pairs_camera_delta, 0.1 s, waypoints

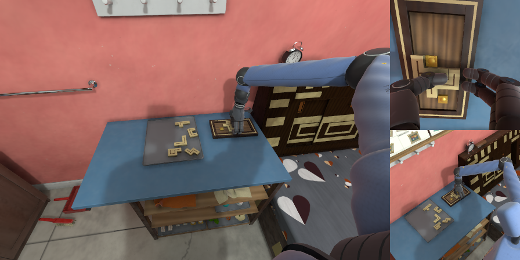R 255 -4 1023, 1 73 68, 8 68 -73, 29, tips 0 -26 159, 15 25 160, -15 25 160. Base. Camera 730, 0 -73 -68

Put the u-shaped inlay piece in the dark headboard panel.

position x=-1 y=-12 z=-11 thumb thumb_x=+0 thumb_y=+0 thumb_z=+0 index index_x=+0 index_y=+1 index_z=+0 middle middle_x=+0 middle_y=+1 middle_z=+0 | base forward=+0 left=+0 turn_left=+0.0
